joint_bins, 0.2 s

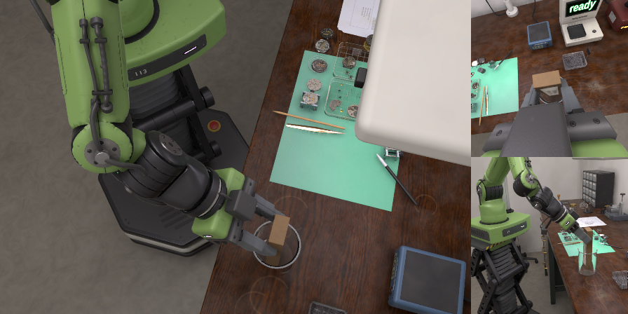R joints 10 47 -14 103 -48 2 -47, 535 27 153, 51 49 -71, 70 -72 0, 43. Torso joints 331. Camera 682 -88 840, -37 17 -91, 49 87 -3

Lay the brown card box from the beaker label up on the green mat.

128 112 128 125 128 143 139 109 128
